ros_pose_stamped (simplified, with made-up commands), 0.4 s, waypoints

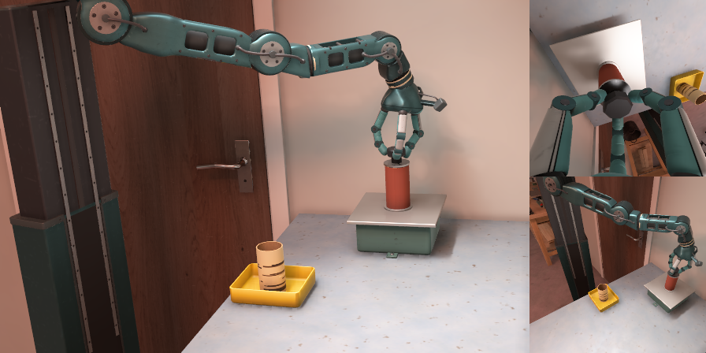R 500 447 1101, -10 -18 -98, -51 -84 20, 37, tips 0 -28 153, 23 13 152, -22 13 151. Base. Camera 1188 -1131 1570, -53 80 -28, 84 53 -8
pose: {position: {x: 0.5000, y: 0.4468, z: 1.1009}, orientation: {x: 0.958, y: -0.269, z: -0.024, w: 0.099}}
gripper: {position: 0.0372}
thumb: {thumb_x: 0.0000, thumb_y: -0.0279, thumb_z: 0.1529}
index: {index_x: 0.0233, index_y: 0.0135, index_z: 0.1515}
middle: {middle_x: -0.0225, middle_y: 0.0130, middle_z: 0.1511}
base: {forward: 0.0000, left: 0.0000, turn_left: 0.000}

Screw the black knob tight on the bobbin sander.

pose: {position: {x: 0.5015, y: 0.4492, z: 1.1037}, orientation: {x: 0.961, y: -0.261, z: -0.015, w: 0.093}}
gripper: {position: 0.0232}
thumb: {thumb_x: 0.0000, thumb_y: -0.0239, thumb_z: 0.1509}
index: {index_x: 0.0183, index_y: 0.0105, index_z: 0.1495}
middle: {middle_x: -0.0175, middle_y: 0.0100, middle_z: 0.1491}
base: {forward: 0.0001, left: 0.0000, turn_left: 0.000}
